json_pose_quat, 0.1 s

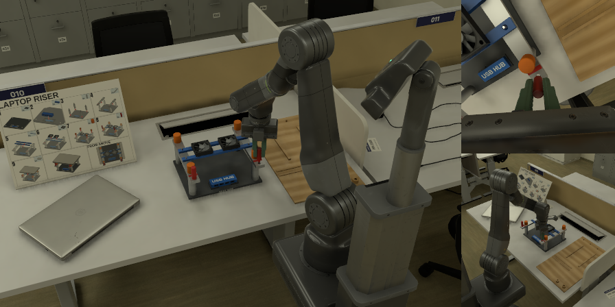R 452 57 147, 0 0 -100, -44 -90 0, 15. Base. Camera -843 581 1213, 75 -25 -61, -33 -94 -2
{"arm": {"position": [0.452, 0.057, 0.147], "rotation": [0.000, 0.974, -0.226, -0.001], "gripper": 0.015}, "base": [0.000, 0.000, 0.000]}

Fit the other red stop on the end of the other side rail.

{"arm": {"position": [0.452, 0.056, 0.145], "gripper": 0.009}}
